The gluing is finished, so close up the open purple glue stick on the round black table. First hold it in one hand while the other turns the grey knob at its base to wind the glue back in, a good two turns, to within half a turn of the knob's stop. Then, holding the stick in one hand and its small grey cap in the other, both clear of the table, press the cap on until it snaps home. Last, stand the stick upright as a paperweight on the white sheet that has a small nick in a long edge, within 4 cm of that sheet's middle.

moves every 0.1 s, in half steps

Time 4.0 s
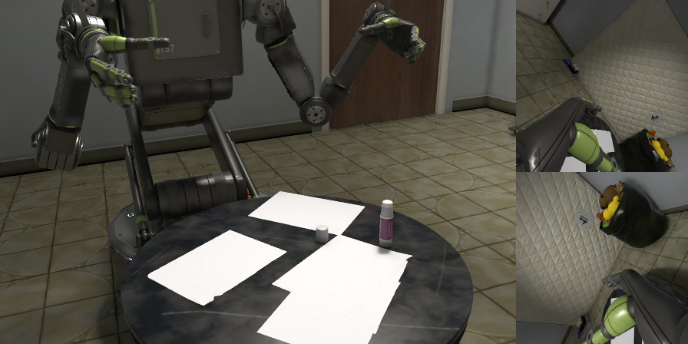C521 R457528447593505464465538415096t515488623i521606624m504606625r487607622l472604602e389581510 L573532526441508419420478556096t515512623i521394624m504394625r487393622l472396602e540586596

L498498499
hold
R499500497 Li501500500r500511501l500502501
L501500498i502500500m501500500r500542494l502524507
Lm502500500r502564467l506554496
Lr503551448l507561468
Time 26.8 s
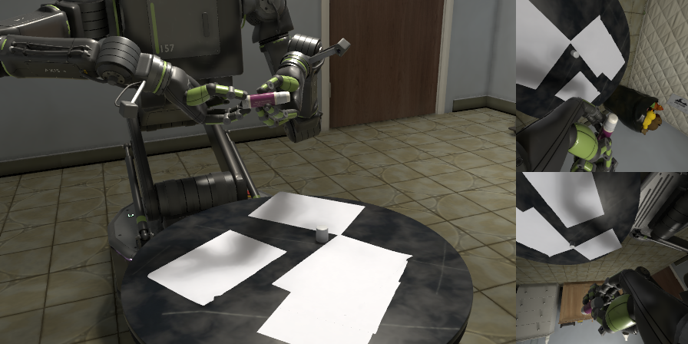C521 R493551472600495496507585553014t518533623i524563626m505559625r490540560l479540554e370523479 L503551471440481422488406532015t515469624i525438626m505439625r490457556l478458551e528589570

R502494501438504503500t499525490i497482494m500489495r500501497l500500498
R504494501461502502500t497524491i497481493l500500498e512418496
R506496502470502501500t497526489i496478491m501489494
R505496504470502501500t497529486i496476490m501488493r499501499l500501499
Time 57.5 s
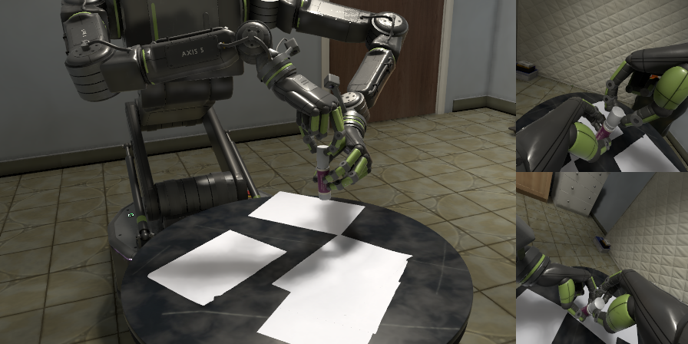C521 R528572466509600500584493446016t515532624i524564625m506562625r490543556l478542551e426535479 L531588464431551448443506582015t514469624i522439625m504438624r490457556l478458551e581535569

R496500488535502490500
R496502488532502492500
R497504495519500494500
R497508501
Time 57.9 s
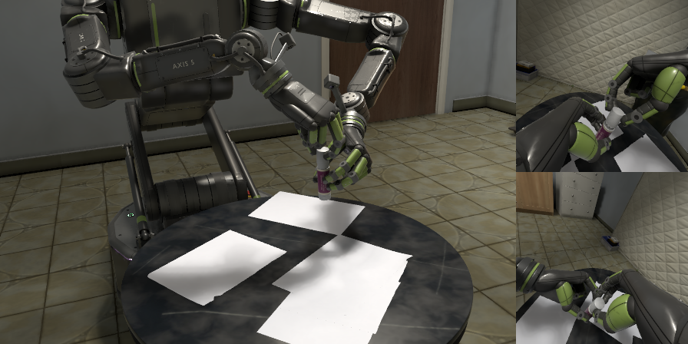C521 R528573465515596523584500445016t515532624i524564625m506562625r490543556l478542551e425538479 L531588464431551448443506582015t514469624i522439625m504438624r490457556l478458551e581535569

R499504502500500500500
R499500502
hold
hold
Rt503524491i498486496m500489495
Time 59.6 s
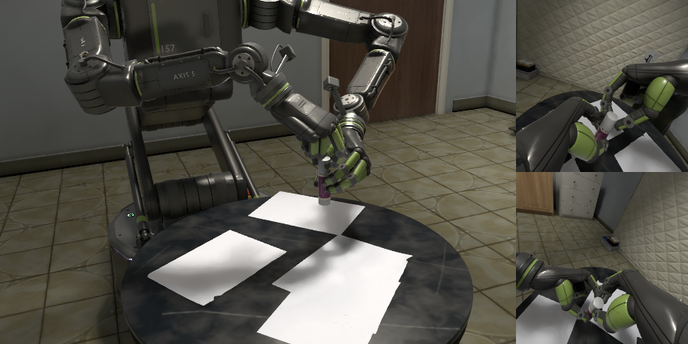C521 R528578465516596522584499445015t516532624i523563625m507561624r490543556l478542551e425541480 L530589464431551449443505582015t508468623i522439625m506437625r490457556l478458551e581535569

R493530502
R493532502
R493532502
R495524503t505530486i495479492m499488495
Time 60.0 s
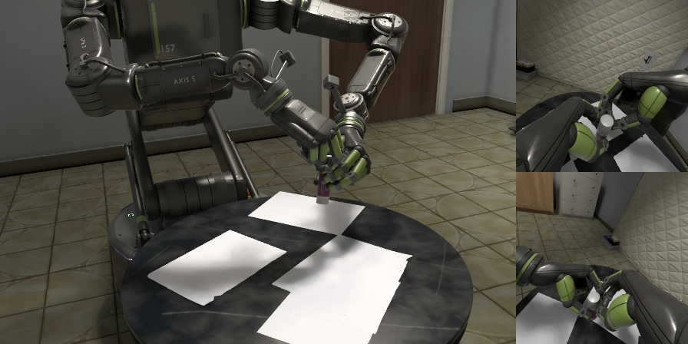C521 R528581464516596522584499445000t513545620i525562625m506552620r490543556l478542551e425543481 L530588464431551448443506582014t508469623i522443624m506437625r490457556l478458551e581535569

Rt506521490i496483494 Lt510466485i499511496
Rt504516492i497489496m500492497
Rt503510496i498491498m500494498 Lt512464484i500508497m499515494
Rt502504499i499495499m500497500r500500499
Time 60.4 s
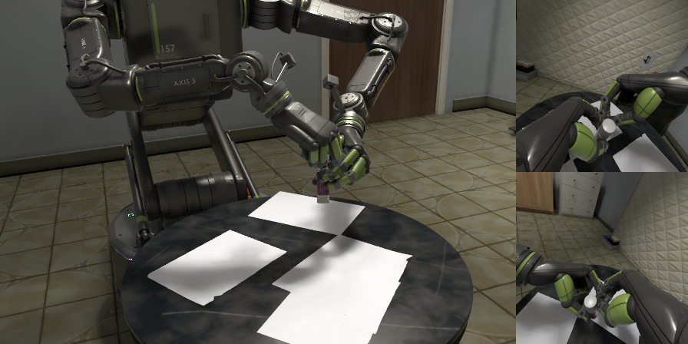C521 R528582464516596522584499445000t515551618i523555623m506553621r490543556l478542551e425543481 L530588464431550448443506582014t507470624i522445623m506438624r490457556l478458551e581535569

R495512503t501500501i499496500m500498501
R493520502504500501500t501498502i499497500m500499501 L503502499505500497500
R490528499509500499500t501495503i499499500m501500501 L499510497508500494500
R489540496513500498500t500493503i499500500m501502501r500500501 L497520497513500494500e500470468
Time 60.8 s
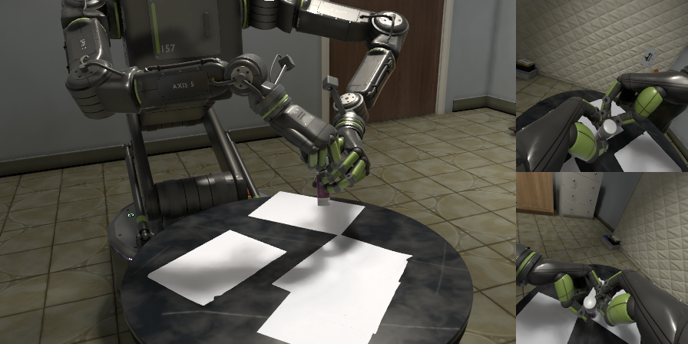C521 R528583464517595525584500445000t515549620i524555624m506553623r490543555l478542551e424544481 L530590464432553450443504582014t507470624i523445623m506438624r490457556l478458551e581534567

R487550496518500497500t500487504i500503501m501504502r500499502l501499502 L496528494517500493500t513463483e497462457
R487556496518500496500t500488504r500498505l501498504 L496534494518500491500e492464449
R487558496519500494500r500498506l501498505 L496536494518498491500e488468448
R488556498516500495500r500499506l500499505 L495534496518498491500t514464484e485470449
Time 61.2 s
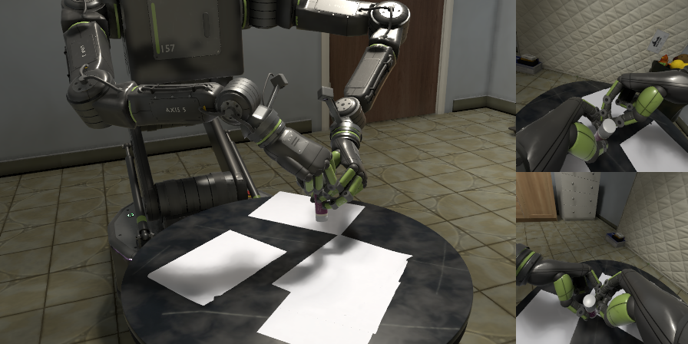C521 R526592462522590537584503445000t515547621i524556625m506554623r490541560l479540554e423550484 L528598463434562457443497582014t507470623i523444624m506438624r490457556l478458551e579527557

R489554501514500496500 L497532497515500492500e483472450
R493546502511500497500r500500503l500500502 L499526497511500493500e484480459
R494538504 L501520496t513463483e488492473
R496530507504500501500l501500501 L501512498e492500485
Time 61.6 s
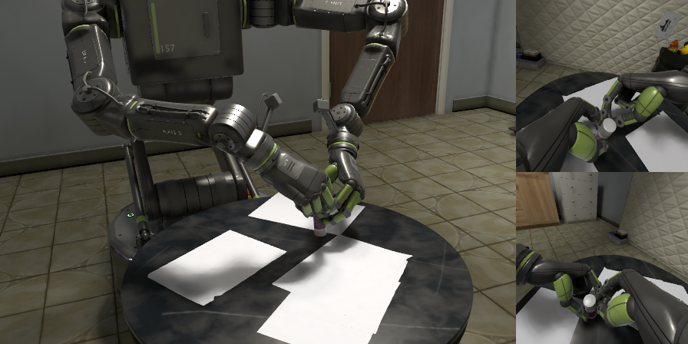C521 R525599461525586544584504445000t515547621i524556625m506554624r490541564l478540558e424553486 L528605463436568463443492582014t507470624i523444624m506438624r490457556l478458551e576524549

R496524505 L503508499t513466485i498508497m499514494e497502495
R497514503 L503504499501500498500t513469488i499506498m499512495e499504497
R498504499 Lt513472489i499504499m499511496e499500497
R501496496 L502498501t512473490m499510496
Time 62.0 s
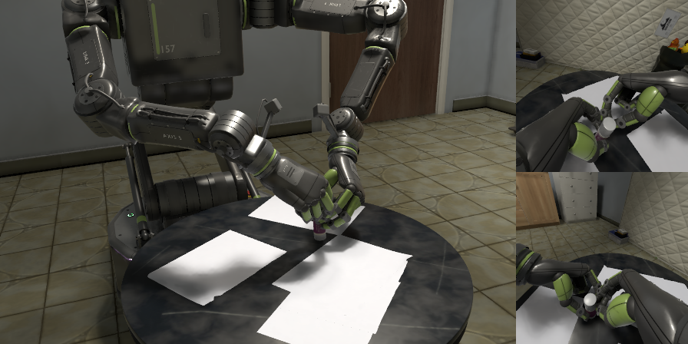C521 R525601461525586545584505445000t514543622i524557625m506555624r490541565l479540558e425554486 L528607462437568463443492582015t509470624i523443624m506438624r490457556l478458551e576525548

R503490492 Lt510474490
R501482492 L501504503t507474490m500509497
R501470492497500501500i500501500 Lt506473489i499507497
R502452501487500506500t501494501i500504500m500505501l500500501 L499504504t504471487i499509496m500511496
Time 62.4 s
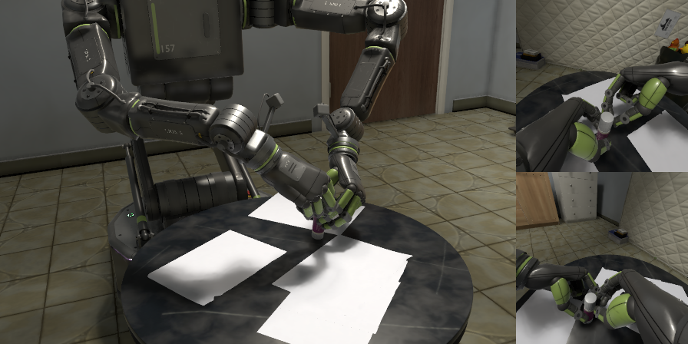C521 R525597459524586544584505445006t515537624i524560626m507557625r490541565l479540558e426551485 L528607462437568463443493582015t515469624i523441625m506438625r490457556l478458551e576525548

R501440509475498513500t500486501i500511500m500514501r500499501 Lt503470487i499511496m499513495
R500434513470498515500t500481500i500513499m500519500e492452474 Lt503468485i498513495m499515493
R498442512472500514500t500484500i500513500 Lt501476490i498511496m499512495
R499464508482500509500i500508500 Lt501477491i498510496
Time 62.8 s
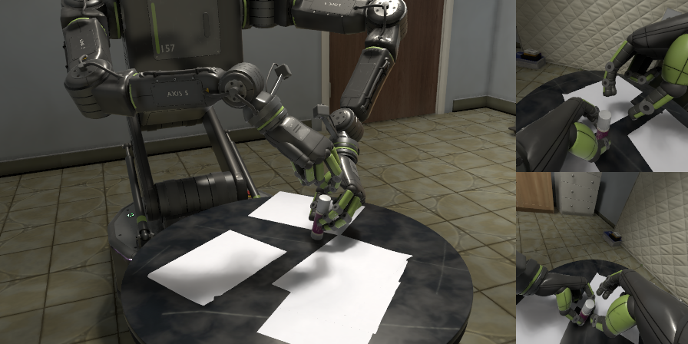C521 R525587460515595528584503445034t515522625i524571625m507572625r490540566l479540559e424543481 L528607462437568463443492582014t515467623i523440625m506437625r490457556l478458551e576525548

Lt500477491
Rt500499500 Li499510497m500512495
hold
hold
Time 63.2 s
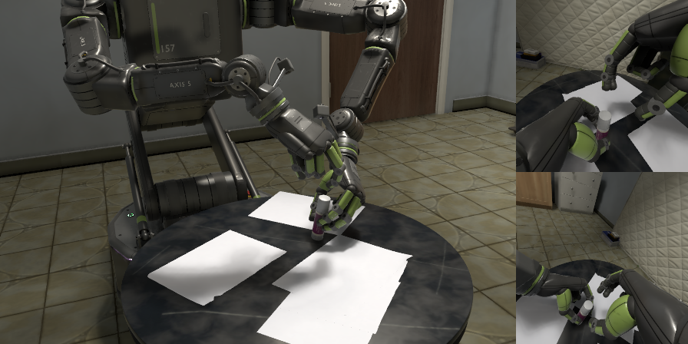C521 R525584460512597523583503445046t515516625i524577626m507577625r490540566l479540559e424541480 L528607462437568463443492582014t513467623i523440625m506436625r490457556l478458551e576525548

hold
R499496502 Lt500477491
hold
hold
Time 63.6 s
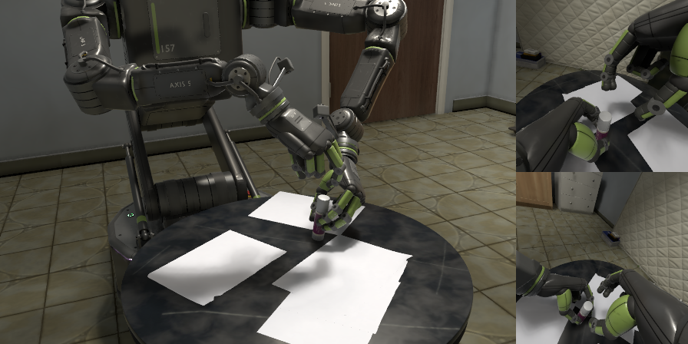C521 R525584460512596523583503445046t515516625i524577626m507577625r490540566l479540559e424541480 L528607463437568463443492582014t511467623i523441625m506436625r490457556l478458551e576525548

R499498502 Lt501478492i499508497
hold
hold
L494498504492500487500
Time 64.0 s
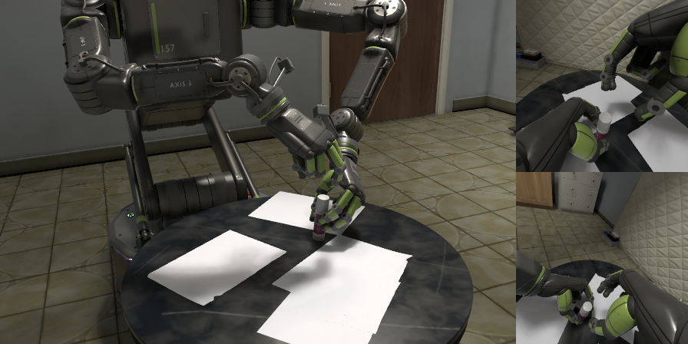C521 R525584460512596523583503445046t515516625i524577626m507577625r490540566l479540559e424541480 L528607463437568463443492582014t510468623i524441625m506436625r490457556l478458551e576525548

L489498507486500479500t501483494i499505498m500510496
L490498505490500484500t501494499i500502500m500503499
L495496503496500494500t501501500i500499500m500499500
Lt501503500i500497500m499497500
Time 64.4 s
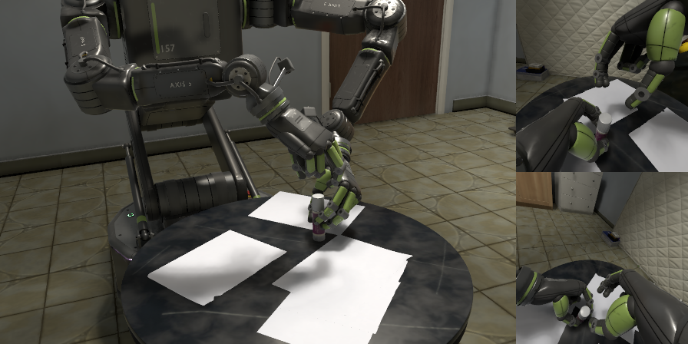C521 R525584461512596523583503445046t515516625i524577626m507577625r490540566l479540559e424541480 L527607463445572458443504582016t510469623i524440625m507434626r490457556l478458551e575525547

Lt500505500i500495500m500496500
Lt503512500i500485500m500489499r500502503l501502502
Lt503511501i500488501m500492500r500503504l500501503
Lt504507501m500496500r500501505l501502506
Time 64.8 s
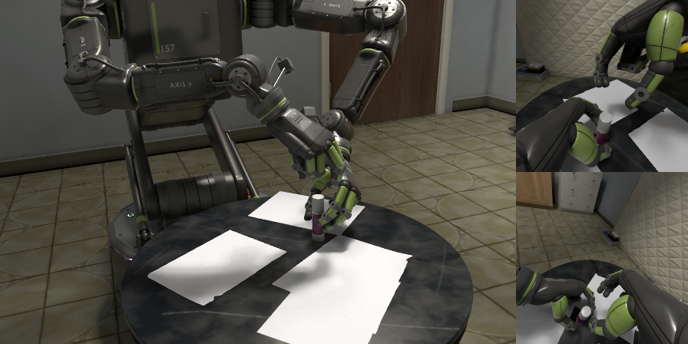C521 R525584460512596523583503445046t515516625i524577626m507577625r490540566l479540559e424541480 L527607463445572458443504582037t512479624i524428625m507425625r490459559l478460553e575525547

Lr500501503
Li500499500r500500502l500500503
L500498500499500502500t501499500i500501500m500501500r500500502l500500502
L502500501494500511500r500500502l500500502
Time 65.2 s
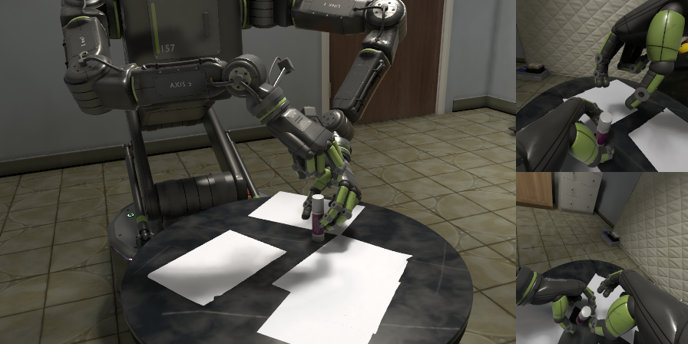C521 R525584460512596523583503445046t515516625i524577626m507577625r490540566l479540559e424541480 L527607463444572458443504582040t514481624i524426626m507425626r490460562l478460557e575526548

L504504501489500520500r500500502
L506506502488500523500r500500502
L508504503486500523500r500500502
L508504503486500523500r500500502
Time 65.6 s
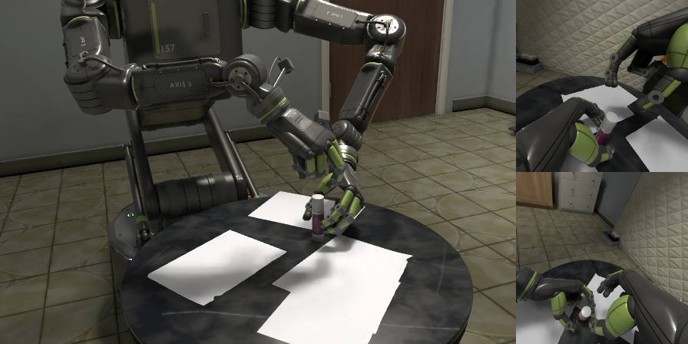C521 R525584460512596523583503445046t515516625i524577626m507577625r490540566l479540559e424541480 L528608463433557452443502582039t515480624i524427626m507426625r490460565l478461559e577537557

L508506503488500523500
L503504503493498515500
hold
hold
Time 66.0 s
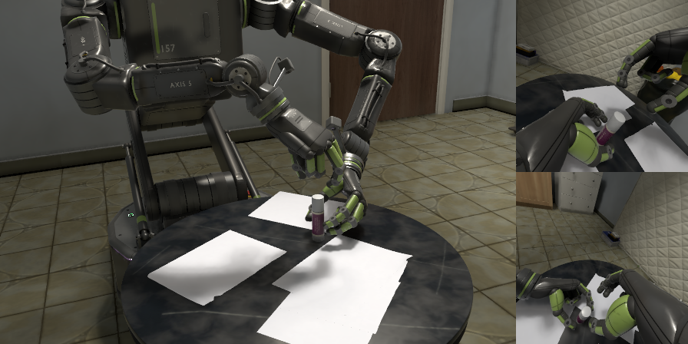C521 R525584461512596523583503445046t515516625i524577626m507577625r490540566l479540559e424541480 L529609464428547449442500582039t515480624i524427626m507426625r490460566l478461559e576545563

hold
hold
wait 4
Lt500489500i500514500m500512500
hold
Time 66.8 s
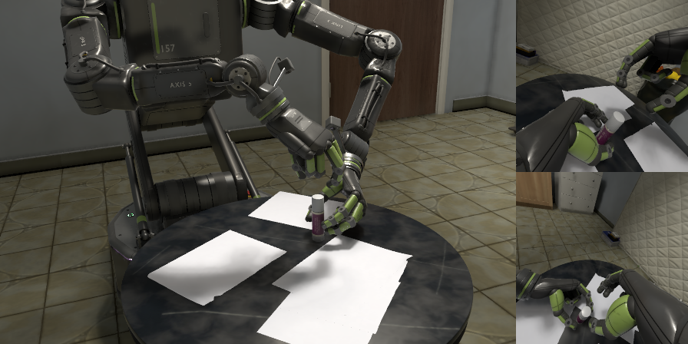C521 R525584460512596523583503445046t515516625i524577626m507577625r490540566l479540559e424541480 L529609464428547449442500582034t515478624i524430626m507428626r490460566l478461559e576545562

Lt500489500i500513499m500513499
Lt500491500
Lt501494498i499506498m500503498
Lt502480493i497512496m499508496r500500498l501500498
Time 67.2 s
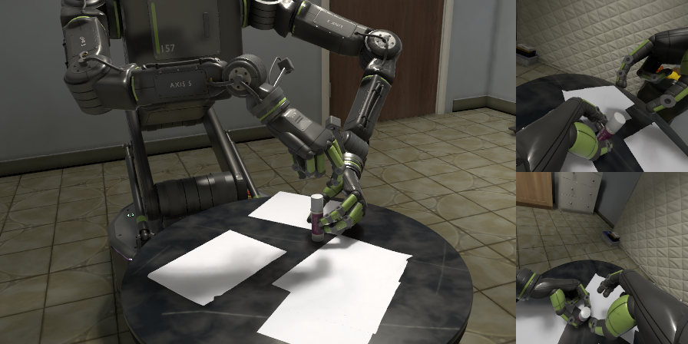C521 R525584461512596523583503445046t515516625i524577626m507577625r490540566l479540559e424541480 L529609464428547449442500582018t515472625i525440626m507438625r490460566l478461559e576545562

Lt504468486i496518493m499514493r500500497
Lt504464484i496519492m499516492l501500497
Li496521492m499517492r500500497
Lr500500497l500500498
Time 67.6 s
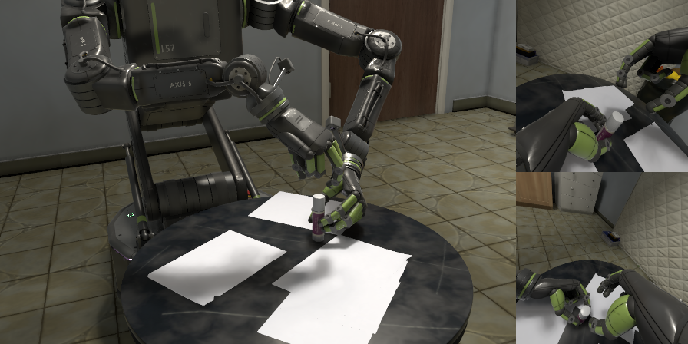C521 R525584461512596523583503445046t515516625i524577626m507577625r490540566l479540559e424541480 L529609464428547449442500582016t515470624i523440626m507439625r490460562l479460556e576545562

Lr500500497l500500498
Li497521491r500500497l500500498
hold
R498498506498500499500 L497494501r500499497l500499498
R499496516496500501500 L497488501
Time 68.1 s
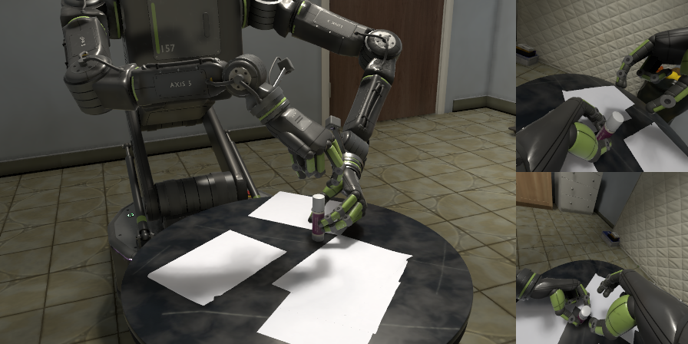C521 R525584461512597523583502445046t515516625i524577626m507577625r490540566l479540559e424542480 L528609464428547449442500582016t515470624i522440626m507439625r490460559l479460553e576544562

R499498521494500500500 L498480499499500497500
R498500518494500500500 L498472499r499499498l500499498
R498506512496500501500 L498464499499502496500
R498508506 L499464502499502496500
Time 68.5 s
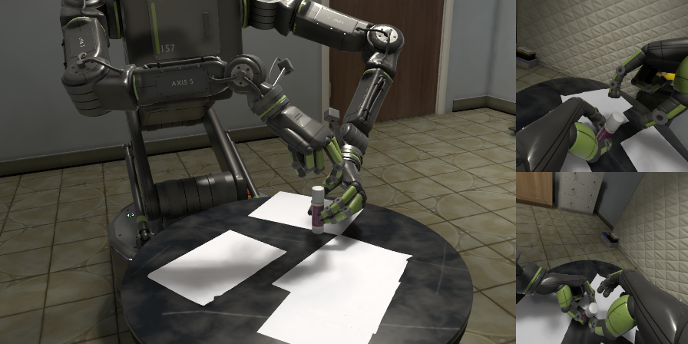C521 R525585464512598519583501445046t515516625i524577626m507577625r490540566l479540559e423542480 L528604463429548449443501582016t515470624i522440626m507439625r490458556l478459551e578541563

R499508502 L499468502499500496500r500498499
R498506499 L497478501499500497500
R497504501 L498484499
hold
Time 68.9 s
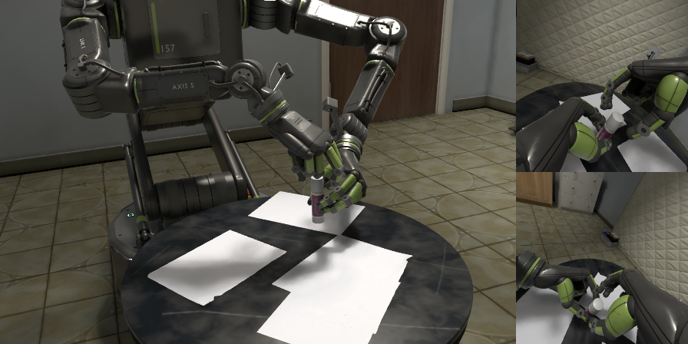C521 R525587464512598519583501445046t515516625i524577626m507577625r490540566l479540559e423543481 L528599464430549449443503582016t515470624i522440626m507439625r490457555l478459551e579537563

hold
hold
R502496501t500505500i500497500m500499500
Rt501514498i499493499m499494499r500501498l500500499
Rt500511500i500489500m500490500r500501500l500499500
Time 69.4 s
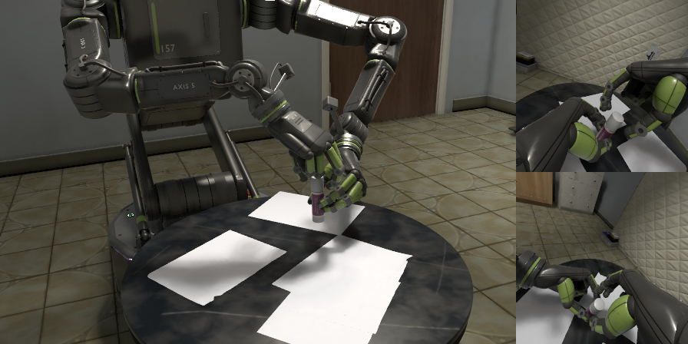C521 R526587465512598519583501445038t515521624i524574625m506575625r490540565l479540559e424543481 L529599464429549449443503582016t515470624i522440626m507439625r490457555l478459551e579537563

Rt500510500i500488500m500489500r500500501
Rt500498500i500496500m500495500
Rt501512496i499495498m500496498r500500499l500500499
Rt502525491i498491496m499492496r500500497l501500497
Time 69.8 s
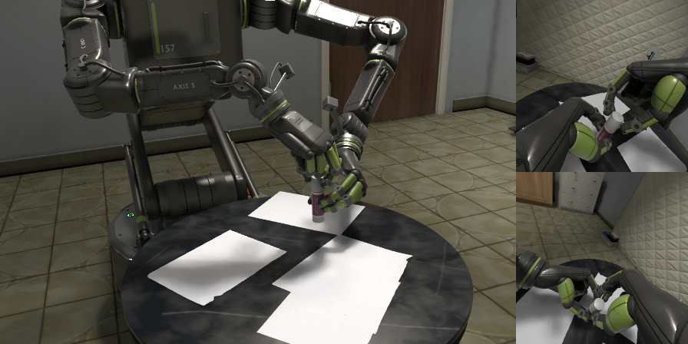C521 R526587465512598519583501445021t515529624i523564625m506565624r490540566l479539559e424543481 L529599464430549449443503582016t515470624i522440626m507439625r490457555l478459551e579537563

Rt504535485i498484494m499485493
R500494500t504531487i498482494m499487495r500500497l501501497 Lt502466484m498516493
R500492500t504529488m500487495r500500497l501501497
R499490502t504526489i498483494m500488495r500500497
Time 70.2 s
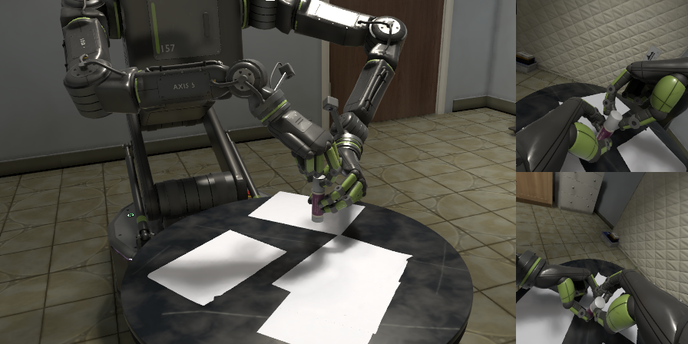C521 R526586465512598519583501445016t514534623i523565625m505563624r490540562l479540555e424543481 L529599463429549449443503582015t515470624i521439626m505439625r490457555l478459551e579537563

R499488502t503519493i498487496m500492497r500500497l500500498
Rt504520492i498486495m500491496r500500497l500500498
Rt504522492m500490496
Rt504525490i498482494m500487495r500501498l500501498
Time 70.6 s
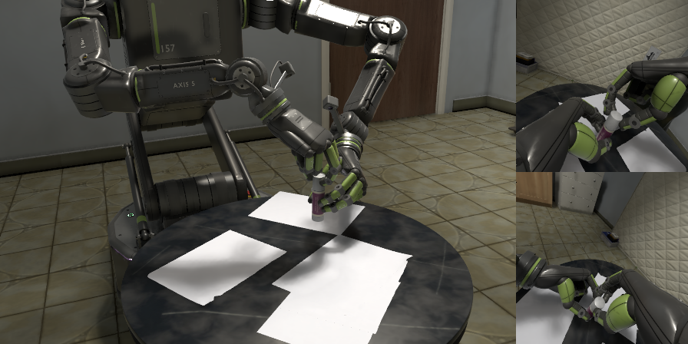C521 R526586465511598519583501445016t515533623i524565625m506563624r491540558l479540552e424543481 L529598463429549449443503582015t515470624i521440626m505439625r490457555l478459551e579537563

Ri498483494m500488495
Rt503518494i498487497m500491497
Rt501507498i499496499m500497499l500500501
Rt500499500i499502500m500501500r500499501l500499501 Lt501466484i499521491m501514493
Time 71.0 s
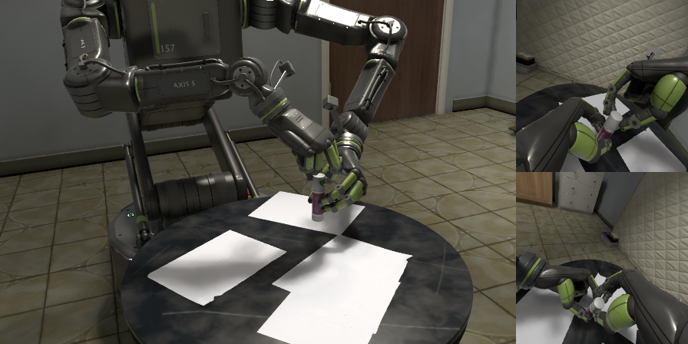C521 R526586465512598519583501445017t515532624i524565626m506563625r491541557l479541552e424543481 L529598463430549449443503582015t515470624i522440626m505439625r490457555l478459551e579537563

Rt500497500i500504500m500504500
Rt500496500i500505500m500506500
Rt500490500i500508500m500509500r500500502l500500503 Lt502467485i495518493m498517492
Rt500490500i500505500r499501505
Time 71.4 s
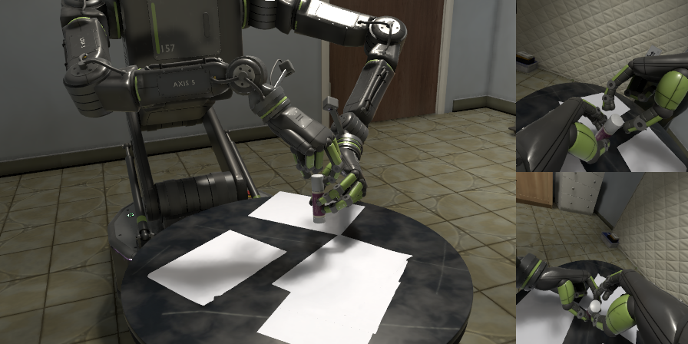C521 R526585465512598519584500445033t515523624i524572625m506571625r491540559l478540554e424543481 L528599464429549449443503582015t510469623i525441626m506437626r490457555l478459551e579537563

Rt500492500m500504501l500500503 Lt506467486i495517493m498519491
Rt500498500r500499503
Rr500500502l500500502 Li497519492
R496492501t500496500i500506500m500506500r500500502
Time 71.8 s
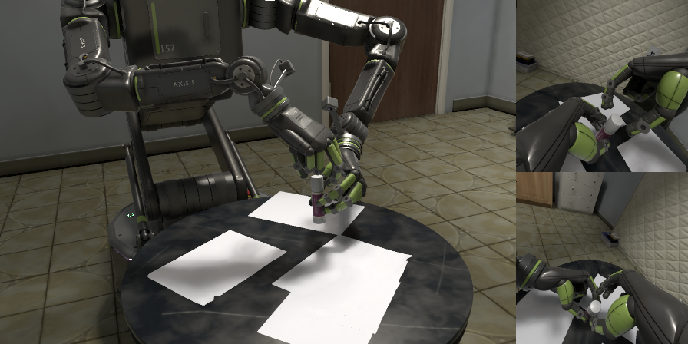C521 R526585465512598519583501445040t515519624i524573626m506574626r490540564l478540557e424543481 L528599464429549449443503582015t511469623i524441626m505438626r490457555l478459551e579537563

R488454498498500499500t500493500i500509500m500509500r500500502
R475420494497502497500r500500502l501500502 Lt508467486
R441434489495502496500e439472476
R408470480491502495500 L492498497
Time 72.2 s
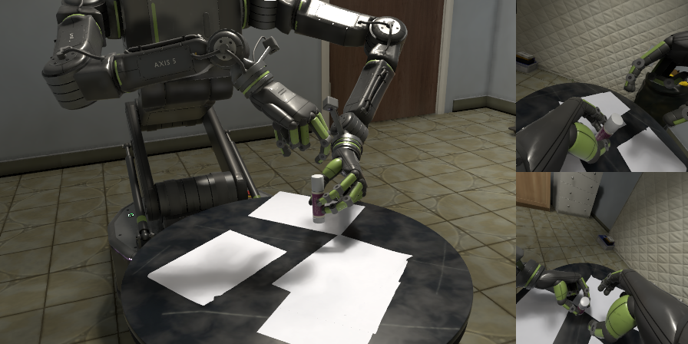C521 R516573462514598515583497444055t515512624i524582626m506582625r490540566l479540559e416538477 L528599464429549449443503582015t512470623i525441626m505438625r490457555l478459551e579537563

R392486475489502494500l500499501 L455498483499502497500
R390488476489502494500 L416498468499502496500m501517492
R391490479491502495500 L399500461499502496500
R394490478491502495500 L401500461499504496500
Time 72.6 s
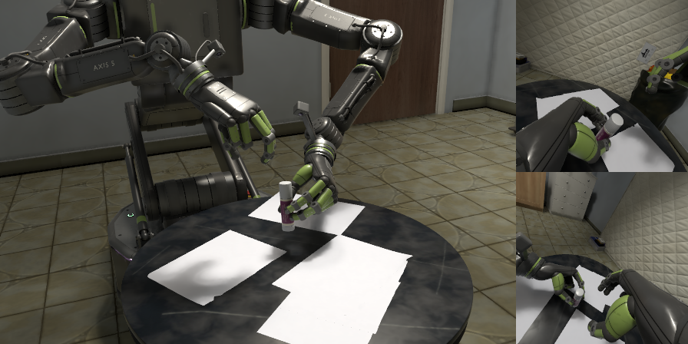C521 R493571457519598507581488443055t515512624i524582626m506582625r490540566l478539559e391539477 L511600456430551450444505583015t513470624i525441626m508438625r490457555l478459551e574538551

R392488477489502494500 L403498462
R392488477489502494500e391486530 L407500463501502498500t507467486i495518492e447504426
R392490477491502495500 L414500467499502497500e446504434
R394488478489502494500 L423498471499502497500t507468487
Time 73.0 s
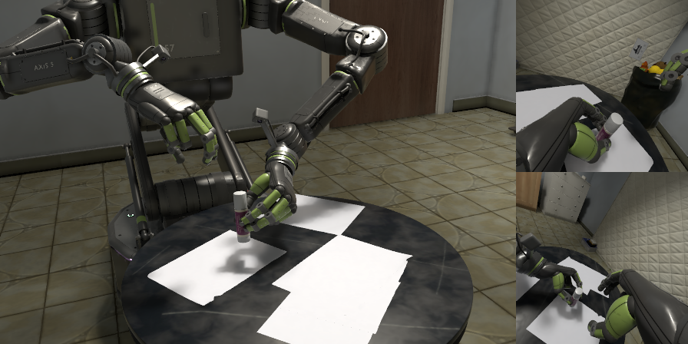C521 R469569451524597498579480443055t515512624i524582626m506582625r490540566l478539559e367537484 L491600448430552451446506584015t513470624i523441626m508438625r490457555l478459551e562539535

R396488478489502494500 L436498477501502498500
R394490478489502494500 L451498482501502498500t507467486i497519492
R394490478489502494500 L474498489
R394488476489502494500
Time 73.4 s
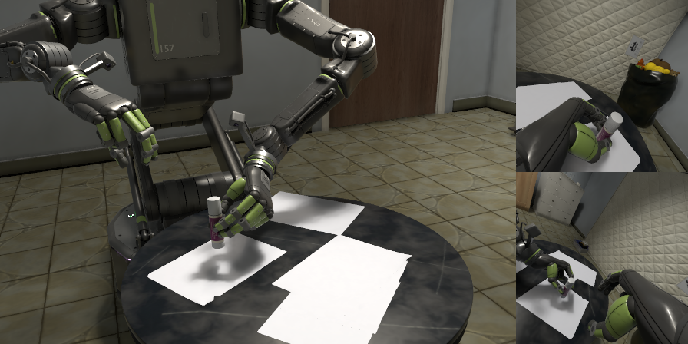C521 R445567446528595489577471444055t515512624i524582626m506582625r490540566l478539559e347532497 L482600445430553452447506585016t515471624i524441626m508439625r490457555l478459551e554540528

R394488476489502494500
R402488478491502495500
R441492487495502496500 L501498503
R482496496
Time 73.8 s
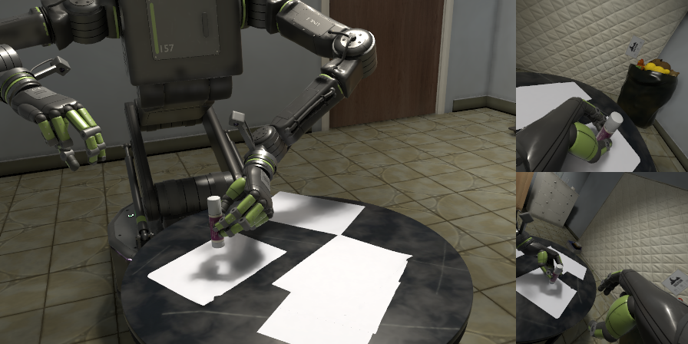C521 R429565442532593484575465444055t515512624i524582626m506582625r490540566l478539559e336525509 L482600445430553452447506585016t515471624i524441626m508439625r490457555l478459551e554540528

hold
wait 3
L502498501
R503500503 L504498501
hold
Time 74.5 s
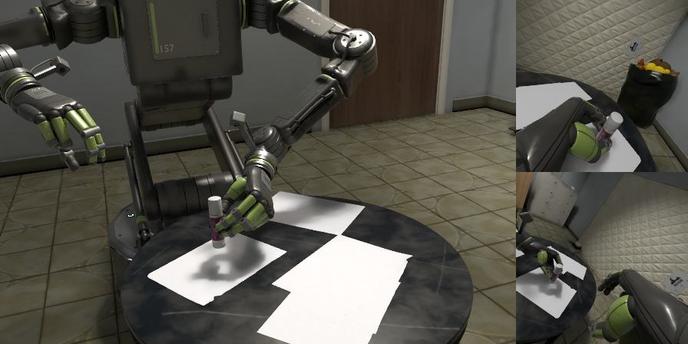C521 R429565442532594484575465444055t515512624i524582626m506582625r490540566l478539559e336525509 L482600445430553452447506585016t515471624i524441626m508439625r490457555l478459551e555540528

hold
hold
L501516498506500502500
L501532496511500504500t506467486i497518492
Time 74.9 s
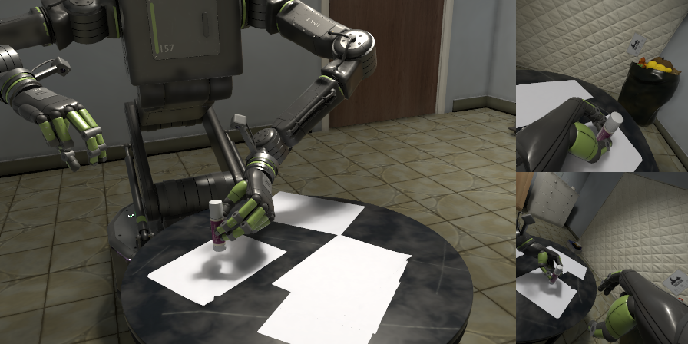C521 R429565442532594484575465444055t515512624i524582626m506582625r490540566l478539559e336525509 L482602445429553453447505585016t515471624i524441626m508439625r490457555l478459551e554541528

L503532497509500503500
L503526499506500502500
L500520500504500501500i496517493
L500514500
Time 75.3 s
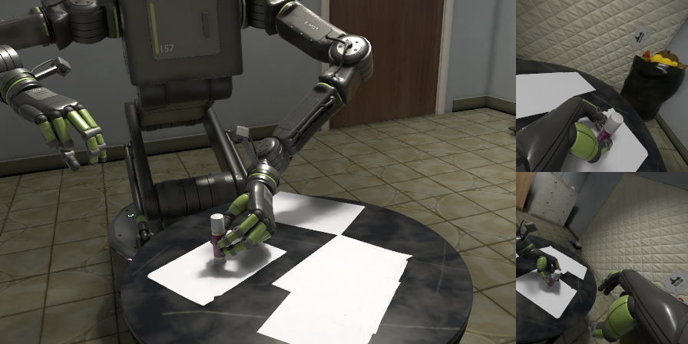C521 R429565442532594484575465444055t515512624i524582626m506582625r490540566l478539559e336525508 L483609444428554456447499585015t515471624i526441626m508439625r490457555l478459551e552544528

hold
hold
hold
Lt503483495i497508497m498508496
Lt501500500i500501500m500501500
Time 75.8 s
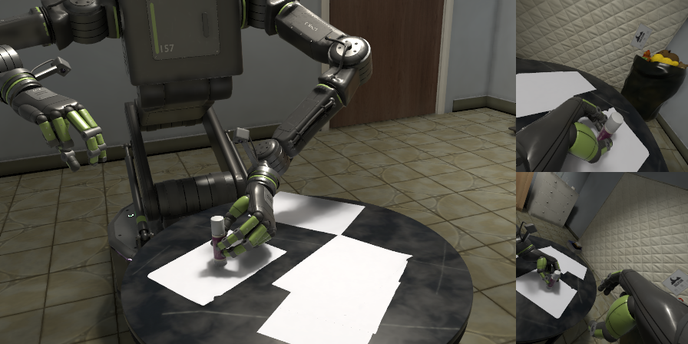C521 R429565442532594484575465444055t515512624i524582626m506582625r490540566l478539559e336525508 L483609444428555456447499585015t516471624i526441626m508439625r490457555l478459551e552544528

Lt500502500i500498500m500498500
Lt500504500i501496500m501496500
Lt499508499i501488499m500489499r500501502l500501501
Lt499513500i499483499m499486500r500504504l500502505
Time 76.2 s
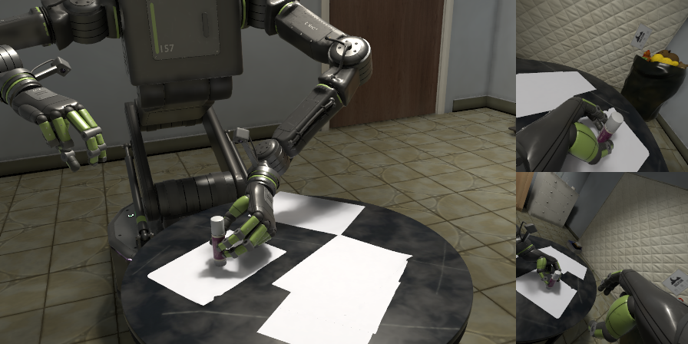C521 R429565442532594484575465444055t515512624i524582626m506582625r490540566l478539559e336525509 L483609444428555456447499585026t516476624i527436626m508434625r490457556l478459551e552544528

Lt499507500i498488499m499490500r500501505l500501504
Li497495500r500501503
Lt500498500m499499500r500499505l501501504
Ll501501504
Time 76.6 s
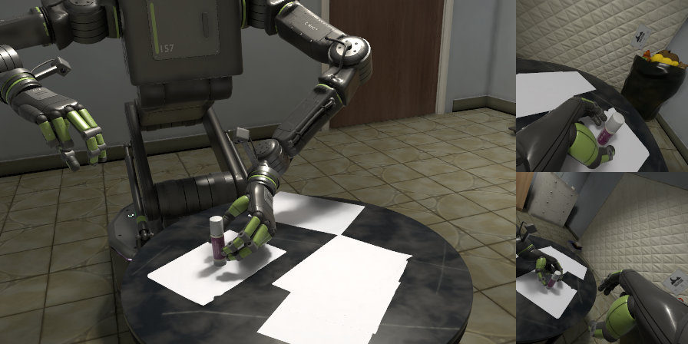C521 R429565442532594484575465444055t515512624i524582626m506582625r490540566l478539559e336525509 L483609444428555456447499585044t515483624i524424625m507424625r490459561l478460556e552544528

L501492503t500501500i499499500m500499500l501501504
L503482503t500501500r500500502
L514468509t500506500i500494500m500494500
L535454520r500501501
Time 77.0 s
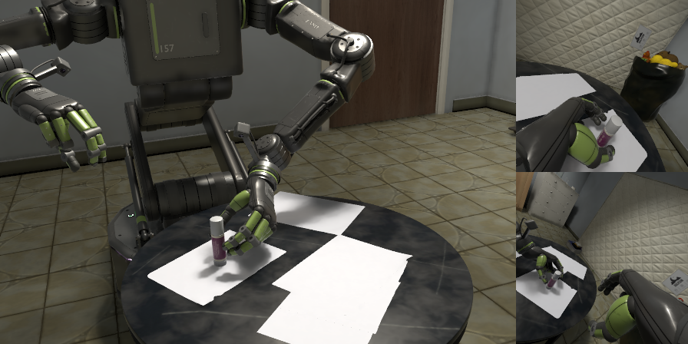C521 R429565442532594484575465444055t515512624i524582626m506582625r490540566l478539559e336525509 L484606445428555456447499585046t515484624i524422625m507422625r490459565l479461559e554541528

L548444528t500511500i500489500m500489500r500501501
L547442530t500510500i500491500m500491500e548444526
L542438526i500493500e539426517
L537432523e527406507
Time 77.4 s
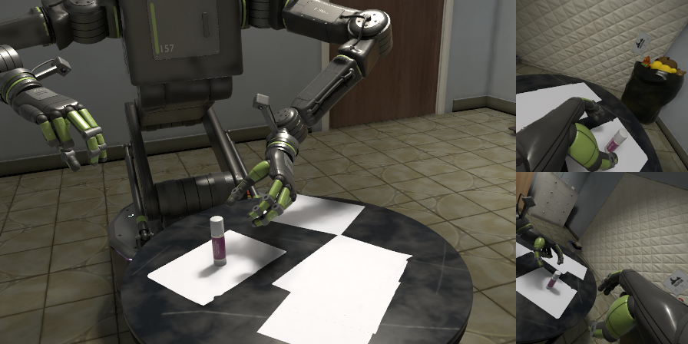C521 R429565442532594484575465444055t515512624i524582626m506582625r490540566l478539559e336525509 L494593451429554456447499585069t515495624i524411625m507411625r490460566l479461559e564529533

L533430521501502498500e518396504
L533428521e510396508
L532428519e508404515
L532430519e507414523
